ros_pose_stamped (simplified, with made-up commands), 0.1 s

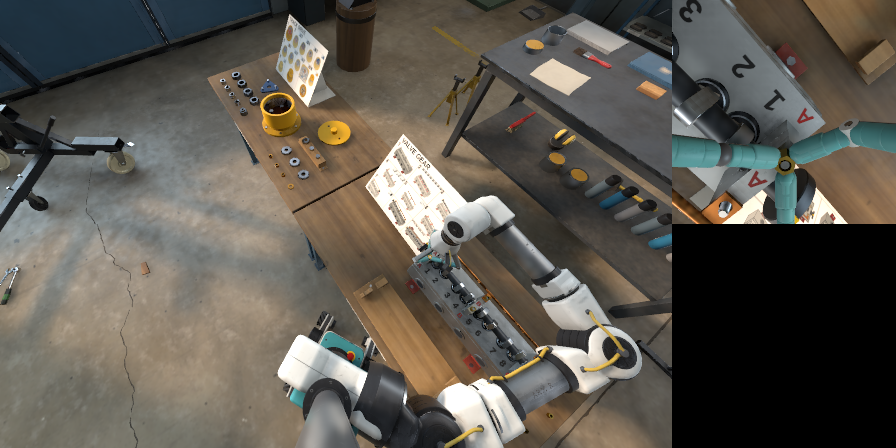R 486 -131 166, 0 1 -100, 20 98 1, 9, tips 0 -9 166, 11 5 167, -9 7 166. Base. Camera 92 21 1016, 39 21 -90, 46 -89 -1
pose: {position: {x: 0.4857, y: -0.1311, z: 0.1656}, orientation: {x: -0.101, y: -0.995, z: -0.004, w: 0.001}}
gripper: {position: 0.0090}
thumb: {thumb_x: 0.0000, thumb_y: -0.0093, thumb_z: 0.1656}
index: {index_x: 0.0113, index_y: 0.0049, index_z: 0.1666}
middle: {middle_x: -0.0088, middle_y: 0.0066, middle_z: 0.1662}
base: {forward: 0.0000, left: 0.0000, turn_left: 0.000}

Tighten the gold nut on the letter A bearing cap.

pose: {position: {x: 0.4842, y: -0.1305, z: 0.1664}, orientation: {x: -0.189, y: -0.982, z: -0.001, w: -0.001}}
gripper: {position: 0.0144}
thumb: {thumb_x: 0.0000, thumb_y: 0.0088, thumb_z: 0.1543}
index: {index_x: -0.0139, index_y: -0.0108, index_z: 0.1474}
middle: {middle_x: 0.0155, middle_y: -0.0048, middle_z: 0.1490}
base: {forward: 0.0000, left: -0.0001, turn_left: 0.000}
